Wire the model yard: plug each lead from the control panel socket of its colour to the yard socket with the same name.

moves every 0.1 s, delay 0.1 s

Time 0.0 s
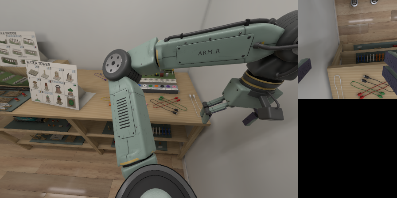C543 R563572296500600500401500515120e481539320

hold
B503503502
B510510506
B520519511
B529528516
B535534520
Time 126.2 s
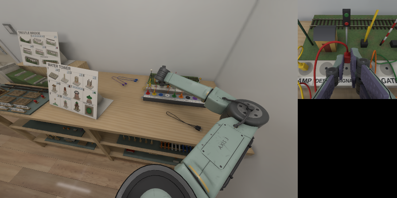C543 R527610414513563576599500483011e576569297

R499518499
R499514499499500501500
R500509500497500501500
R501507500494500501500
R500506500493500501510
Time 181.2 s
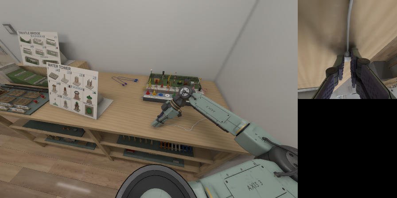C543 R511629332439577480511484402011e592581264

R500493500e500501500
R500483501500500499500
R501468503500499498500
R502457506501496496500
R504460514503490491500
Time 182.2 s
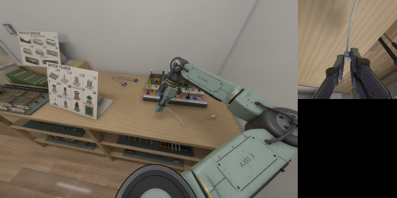C543 R515607344469592475536487408011e582559283

R512487531514477480500
R512487530516477482500
R513487530517477483500
R514489529518478484500
R514492529519478486500e502497494
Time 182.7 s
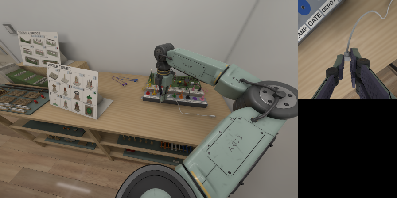C543 R521599359508600496567492426011e573547292

R515495529521478488500e511514493
R516499529522478489500e517521488
R516502529522478490500
R516503528522479492500
R516503529523479494500
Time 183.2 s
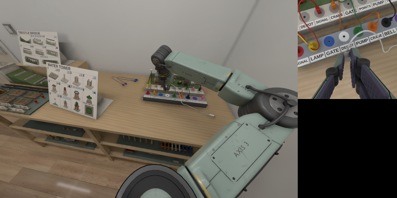C543 R529597374523590537589496455011e577551287

R515506525520482497500
R512509520516485498500
R507517512511491499500
R504524506506496500500
R501523502
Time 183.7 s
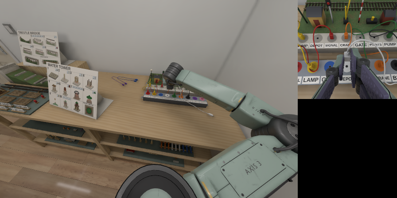C543 R535600386513572568598500482011e586563276

R501515500500499500500
R500507499
R500503499500500500500
hold
hold
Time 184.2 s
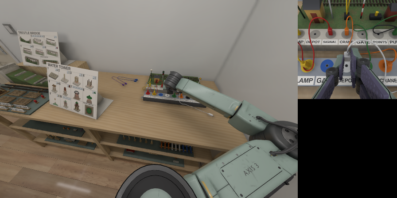C543 R536607387512571570599500484011e588568275

R499507500
R498515499
R498519499
R499518499
R500514500
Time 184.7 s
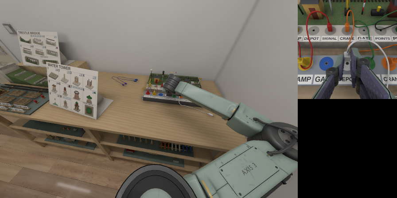C543 R535612386512570570599500483011e588571276

R500510500499500500500
R500508500495500501500
R500508500491500502500
R500510500488500502500
R500512500485500502500
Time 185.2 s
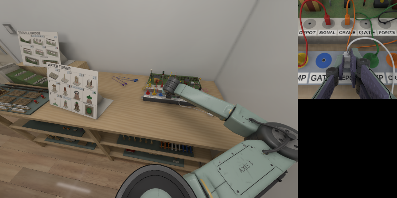C543 R535617387511574566599500483011e587572278

R500514500484500503500
R500512500485500503500
R500513500490500501500
R500512501
R500507501
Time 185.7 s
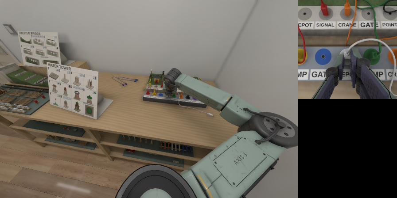C543 R535618387508586551599500483011e584569284

R500502501497500501500
hold
R500501501
hold
hold
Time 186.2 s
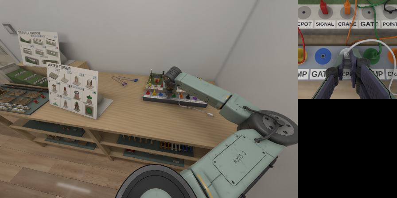C543 R535618387508587548599500483011e584568284

R500502500499500500510
R500502500499500500507
hold
hold
R500497499
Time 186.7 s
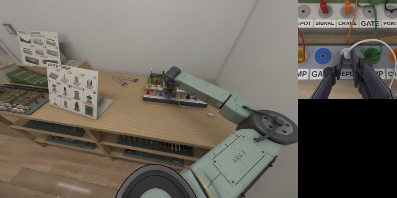C543 R535619387508588547599500483018e583568285

R500492497
R499481494
R499469490
R503465488499497500500
R512467488496494500500
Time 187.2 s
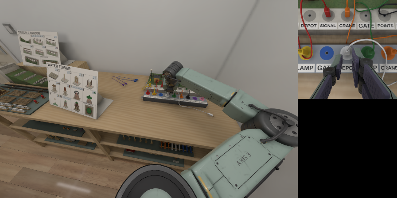C543 R535609383508588548599500484018e584564283

R523476488491488500500
R535486485487482499500
R543493482485478497500
R546497480484477496500
R546499480484476494500
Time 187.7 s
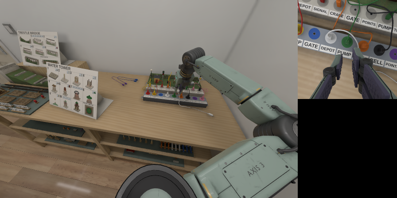C543 R551600375499595531599497512018e586560276

R546500480484476493500
R546499480485476491500
R545499480486476489500
R546499480487476488500
R545500480488476487500
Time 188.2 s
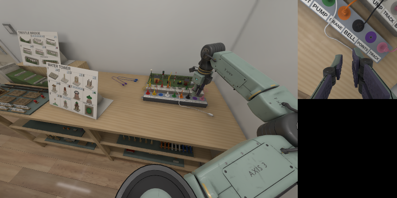C543 R575599365506600505584492554018e585557275

R544500480489477486500
R542500480491478486500
R537504482493481487500
R528512486495485490500
R518522491497490493500
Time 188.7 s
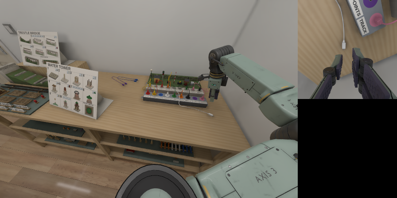C543 R596600355528596496555487583018e586553269

R508531496
R502530499499499498500
R500521500
R500510501500500500500
R499504500
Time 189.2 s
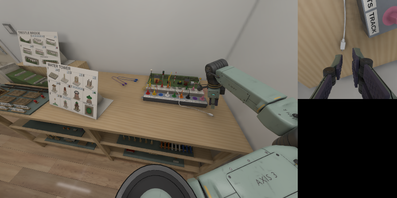C543 R599613353534594495549487586018e588558267

hold
R500500500
hold
R500500500500500499500
R499502500500501497500
R499507500499504493500
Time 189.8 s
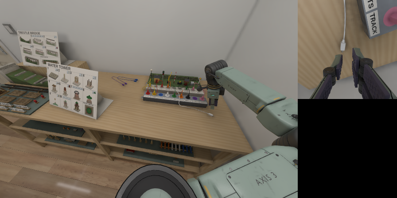C543 R599613353534594495549487586018e588558267

R499512500497507486500
R498517500495510482500
R497520500494512479500e490504532
R498521500495511481500
R499520501496508487500e491506525
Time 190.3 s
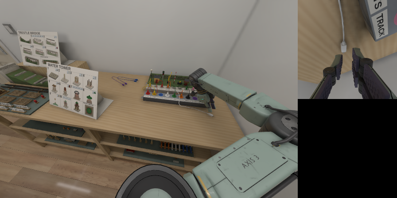C543 R598621353557580482557477579018e585558276

R500515500498505493500e492499516
R500512500e494495509
R501509499e498496502
R503505497
R505504496
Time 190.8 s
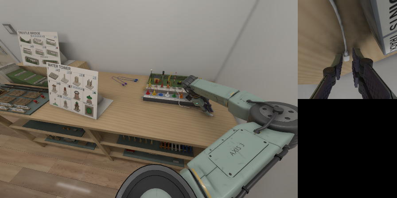C543 R598628353563574476560474576018e582559284

R505503496
R503502497500500500482
hold
hold
R500500500
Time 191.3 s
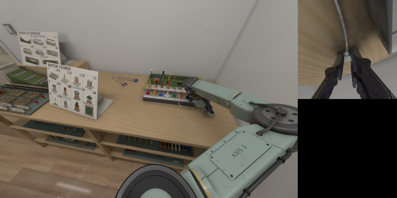C543 R600629352563574476560474576013e583559282

hold
hold
hold
hold
hold
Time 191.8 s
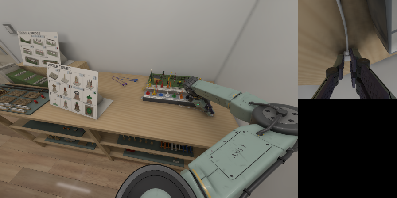C543 R600629352563574476560474576011e583559282

hold
R500495500
R500486500
R500465501
R498446502501501501500
R488436509503503506500
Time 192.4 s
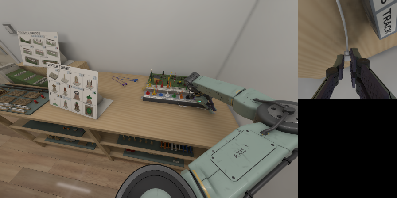C543 R600619352563574477560474576011e582555281

R478438518506505510500
R467454528509508514500
R458474534513511518500
R454490536515512519500
R454498536517512518500
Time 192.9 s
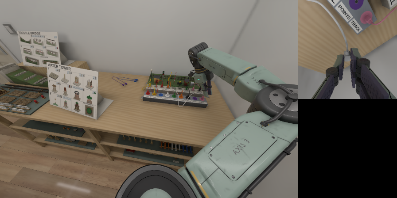C543 R584596364540590483575479563011e576546285

R453501537519513517500
R454502536519513516500
R453502535521514515500
R452502536522514514500e505517502
R451502536523514513500
